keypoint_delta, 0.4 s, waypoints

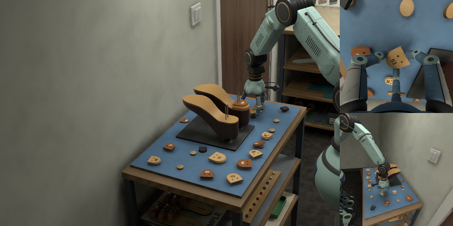R 303 952 1779, 1 100 0, -79 1 -62, 45, tips 0 -30 146, 26 16 146, -27 15 146. Base. Camera 1001, -3 47 88, 100 7 0

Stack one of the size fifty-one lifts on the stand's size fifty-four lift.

R491385487496501469501500527t500511496i486492495m513493496 B500500500
